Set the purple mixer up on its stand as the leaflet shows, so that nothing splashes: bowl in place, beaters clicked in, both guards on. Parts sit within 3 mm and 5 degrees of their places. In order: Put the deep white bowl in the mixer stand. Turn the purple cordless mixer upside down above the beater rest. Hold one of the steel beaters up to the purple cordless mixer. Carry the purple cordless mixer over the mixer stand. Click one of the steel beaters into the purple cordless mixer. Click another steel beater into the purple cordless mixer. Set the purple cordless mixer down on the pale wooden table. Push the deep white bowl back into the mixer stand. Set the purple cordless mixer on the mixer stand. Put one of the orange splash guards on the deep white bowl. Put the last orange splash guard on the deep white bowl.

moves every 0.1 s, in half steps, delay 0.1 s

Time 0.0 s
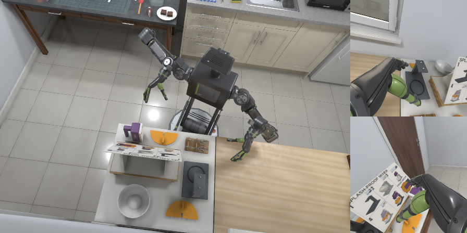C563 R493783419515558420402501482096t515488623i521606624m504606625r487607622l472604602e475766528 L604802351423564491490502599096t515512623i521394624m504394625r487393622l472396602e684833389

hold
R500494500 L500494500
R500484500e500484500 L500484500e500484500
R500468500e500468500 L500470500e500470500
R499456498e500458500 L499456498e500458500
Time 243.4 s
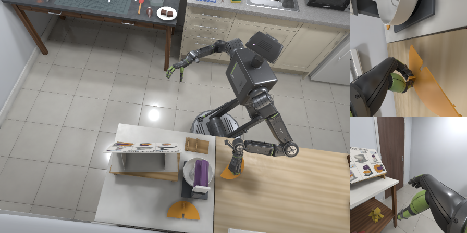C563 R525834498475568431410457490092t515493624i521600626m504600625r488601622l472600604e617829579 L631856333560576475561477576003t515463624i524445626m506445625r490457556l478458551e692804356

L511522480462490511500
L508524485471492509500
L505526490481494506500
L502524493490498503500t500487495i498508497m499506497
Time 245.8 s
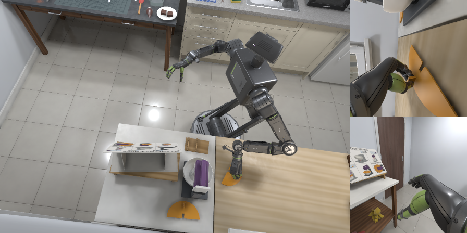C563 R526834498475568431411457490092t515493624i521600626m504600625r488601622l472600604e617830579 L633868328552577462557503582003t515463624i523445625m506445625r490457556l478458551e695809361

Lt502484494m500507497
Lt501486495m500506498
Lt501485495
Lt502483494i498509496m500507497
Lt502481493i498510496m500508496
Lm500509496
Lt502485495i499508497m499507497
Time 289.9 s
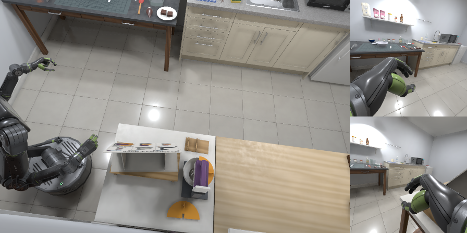C563 R396836370508571570573448544028t515525624i524568625m506568625r490540566l479539560e308839310 L306831508576564507483530406026t515474624i524433625m507433626r490460566l479461560e223851437

R528506412476518482500t500504500i500498500m500498500r500500499l500500499
R532508416472518478500t501509498i499496499m500494499r500501498l500500498
R534510422468520478500t500494501i500504501m500501501r500500501l500500501
R536510430466520478500
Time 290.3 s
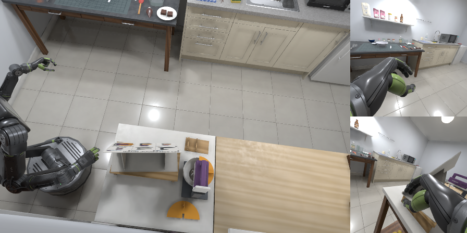C563 R404838350528580552571446545016t516533623i523563624m506564624r490540565l479539558e305836307 L306831508576564507483530406026t515474625i524433625m507433626r490460566l479461560e223851437

R536508436464522476500
R538510440464522478500
R536512442464524482500
R536512440466528486500
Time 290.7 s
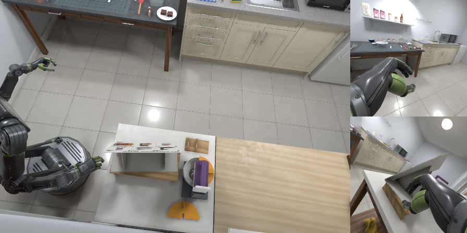C563 R413840335547585524570447548026t515526624i523567625m506567625r490540566l478539559e304836306 L306831508576564507483530406026t515474625i524433625m507433626r490460566l479461560e223851437

R536512438468530488500e506516518
R536512436472534494500e516522524
R534512436476538502500e526524528
R528508438484538510500e536524530
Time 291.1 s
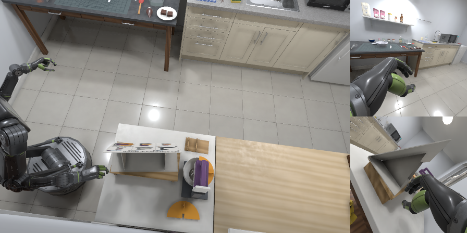C563 R420843320553585494579454540026t515526624i523567625m506567625r490540566l478539559e307839311 L306831508576564507483530406026t515474624i524433625m507433626r490460566l479461560e223851437

R522506442490540514500
R518506448496540520500
R514506454502540524500
R508502460506538524500
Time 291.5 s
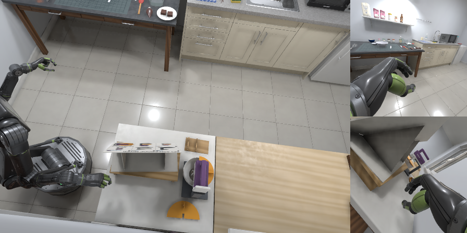C563 R424845307536591478593467516026t515526624i523567625m506567625r490540566l478539560e318843315 L306831508576564507483530406026t515474624i524433625m507433626r490460566l479461560e223851437

R504500468508534522500
R502500478506524518500
R500498486504514512500
R500496496502508506500
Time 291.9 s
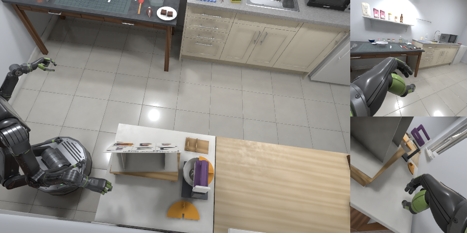C563 R424846301520595477598479496026t515526624i523567625m506567625r490540566l478539560e327843315 L306831508576564507483530406026t515474624i524433625m507433626r490460566l479461560e223851437

R500498500
hold
hold
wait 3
R498498506
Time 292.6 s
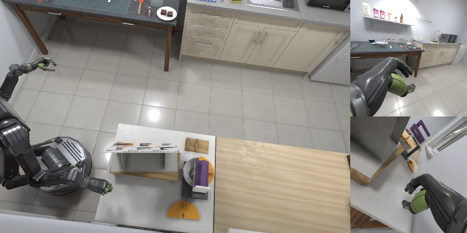C563 R424846301519596477598480495026t515526624i523567625m506567625r490540566l478539560e327843315 L306831508576564507483530406026t515474625i524433625m507433626r490460566l479461560e223851437

hold
hold
hold
B501499500
B504493500
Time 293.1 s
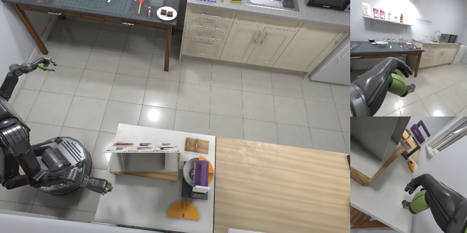C563 R424846302519596477598480495026t515526624i523567625m506567625r490540566l478539560e327843316 L306831508576564507483530406026t515474624i524433625m507433626r490460566l479461560e223851437

B509483499
R506502502 B515473499
B520463499
B525455498
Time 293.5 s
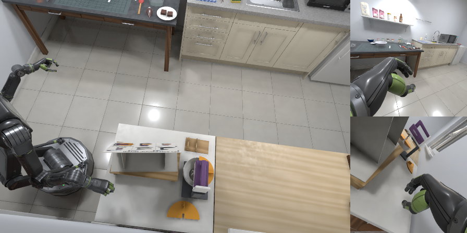C563 R432845299519595477598479495026t515526624i523567625m506567625r490540566l478539560e339843312 L314831506577564506483530406026t515474624i524433625m507433626r490460566l479461560e235851434

B528449498
B530445498
B531443498
R498498500 B532442497
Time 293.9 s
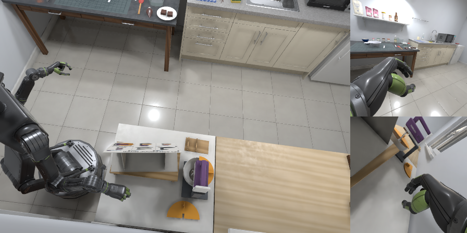C563 R457846292519596477598479494026t515526624i523567625m506567625r490540566l478539560e364843305 L341831499576564506482530406026t515474624i524433625m507433626r490460566l479461560e261851427

B531444498
B528448498
B525454498
B521461498
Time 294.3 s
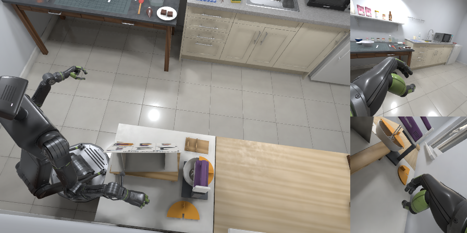C563 R483846283518596477598480493026t515526624i523567625m506567625r490540566l478539560e388843298 L368831491576565505482530406026t515474625i524433625m507433626r490460566l479461560e286851420

B517470499
B511479499
B505490500
hold
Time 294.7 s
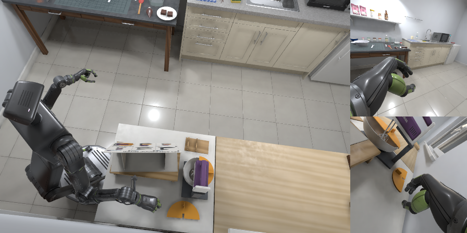C563 R496846279518596477598480493026t515526624i523567625m506567625r490540566l478539560e399843294 L382831487576565505481530406026t515474625i524433625m507433626r490460566l479461560e296851417

hold
hold
hold
hold
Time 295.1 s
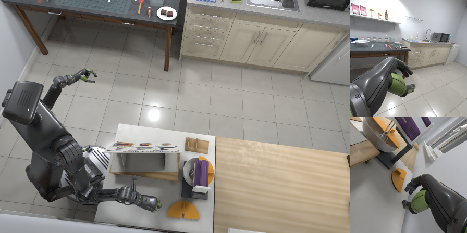C563 R494845279519595477598479493026t515526624i523567625m506567625r490540566l478539560e399843294 L380831488576564505481530406026t515474625i524433625m507433626r490460566l479461560e296851417

hold
hold
hold
R510496502498500500500
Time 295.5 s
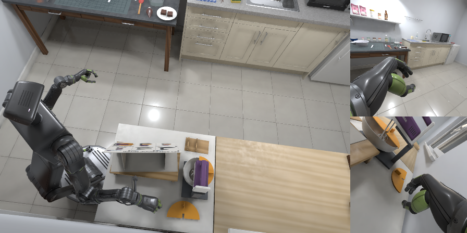C563 R495846279518596477598480493026t515526624i523567625m506567625r490540566l478539560e399843294 L381831487576564505481530406026t515474625i524433625m507433626r490460566l479461560e297851417

R528496500
R554496499496500502500
R576498499492502502500
R590498498490502502500
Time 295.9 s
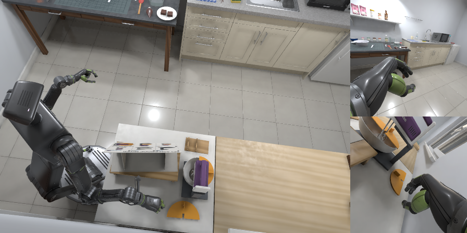C563 R503845278517595475598481493026t515526624i523567625m506567625r490540566l478539560e409841293 L381831487576564505481530406026t515474624i524433625m507433626r490460566l479461560e296851417

R596498500490502502500
R596500500490502502500
R592504500488502502500
R584514505486502502500
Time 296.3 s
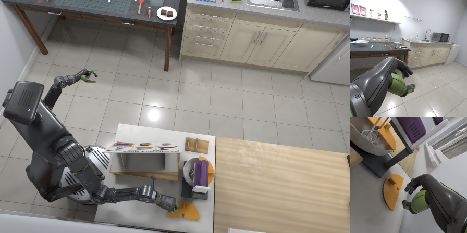C563 R524846277514594468598483493026t515526624i523567625m506567625r490540566l478539560e426834294 L381831487576564505481530406026t515474625i524433625m507433626r490460566l479461560e296851417

R574526509488502502500
R554540511490502500500
R536548513492500500500
R520542514494500500500
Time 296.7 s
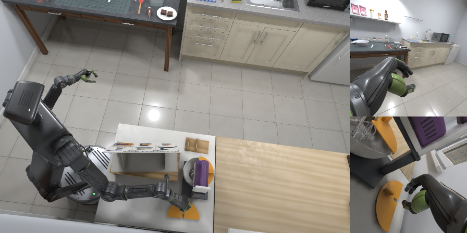C563 R538853278512591460598484493026t515526624i523567625m506567625r490540566l478539560e436830298 L381831487576564505481530406026t515474624i524433625m507433626r490460566l479461560e296851417

R510526510
R502512504
R498502502
hold
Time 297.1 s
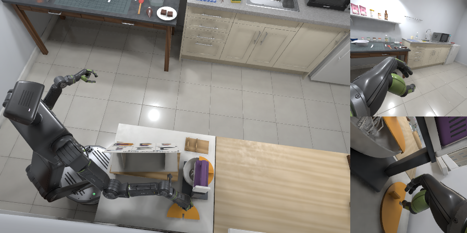C563 R540859280511590458599484493026t515526624i523567625m506567625r490540566l478539560e436830300 L381831487576564505481530406026t515474624i524433625m507433626r490460566l479461560e296851417

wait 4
R498496500
hold
hold
R498504502
R500512504500500498500
R502522510
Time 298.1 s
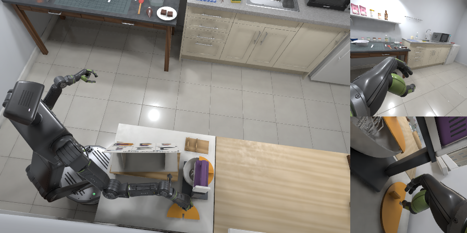C563 R540859280512590458598484493026t515526624i523567625m506567625r490540566l478539560e436831300 L381831487576564505481530406026t515474625i524433625m507433626r490460566l479461560e296851417

R504530512500500498500
R504530512
R502526510500502498500
R498518508
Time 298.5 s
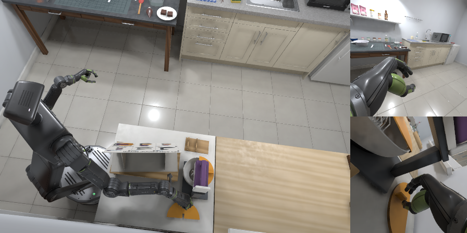C563 R542866282513590458598483493026t515526624i523567625m506567625r490540566l478539560e436832303 L381831487576564505481530406026t515474625i524433625m507433626r490460566l479461560e296851417

R498512504
hold
hold
hold
